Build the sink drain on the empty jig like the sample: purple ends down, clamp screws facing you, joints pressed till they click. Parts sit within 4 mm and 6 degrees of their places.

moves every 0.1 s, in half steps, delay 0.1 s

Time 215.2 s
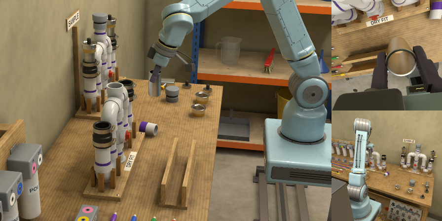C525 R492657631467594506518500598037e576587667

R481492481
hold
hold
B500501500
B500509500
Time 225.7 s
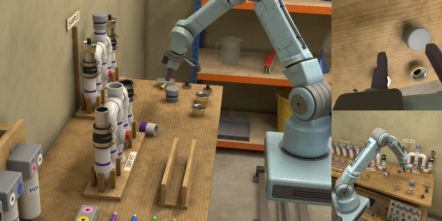C525 R508698742475595520511482598054e579602704

R494528600
R487528602504500499500
R482530600504500499500
R478532599
R476534589502500500500
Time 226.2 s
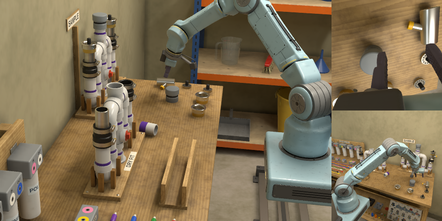C525 R506707770476595522510480597054e575621720

R478536575504500499500
R482534552
R487528531
R490520516
hold
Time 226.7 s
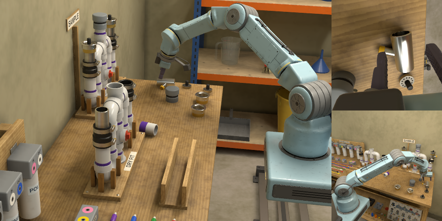C525 R501715785477594524510478597054e570636726

R500500500
hold
hold
hold
R497510505
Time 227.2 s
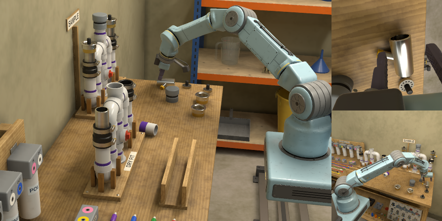C525 R501716786477594524510478597054e570635726

R493524509
R489538510
R489540510
R492532512
R496516511
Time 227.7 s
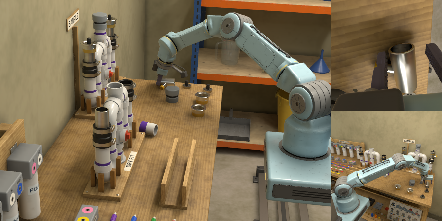C525 R499724789477594524510478597054e567644728

R499504506
hold
R500500500
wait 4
R500502500
hold
hold
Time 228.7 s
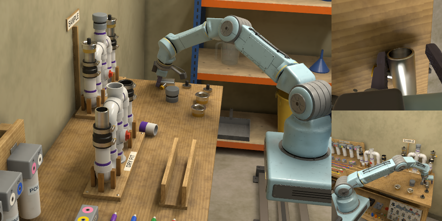C525 R498725789477594524510478597054e567645728

hold
R500500500500500500468
hold
hold
hold
hold
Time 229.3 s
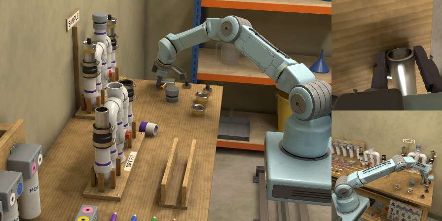C525 R498725789477594524510478597037e567645728

hold
hold
hold
R500482500500500502500
R500450500501500504500
